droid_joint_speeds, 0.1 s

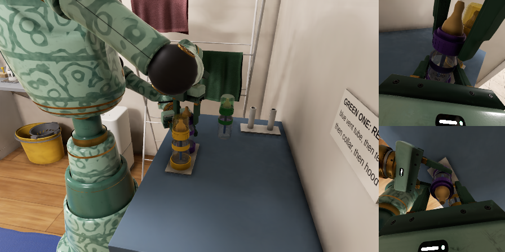R joints 55 38 -84 115 88 -104 -117, 339 -141 132, 0 0 -100, 71 -70 0, 63. L joints 11 1 -43 67 110 -45 89, 339 -144 69, 17 -96 -22, -99 -17 0, 54. Torso joints 455. Base. Camera 166 -850 502, 22 85 -48, 97 -24 2

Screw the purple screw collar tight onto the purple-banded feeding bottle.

[0.00, 0.00, 0.01, -0.02, 0.00, 0.01, -0.03, 0.58, 0.00, 0.00, 0.00, 0.00, 0.00, 0.00, 0.00, 0.60, 0.000, 0.000, 0.000, 0.00]
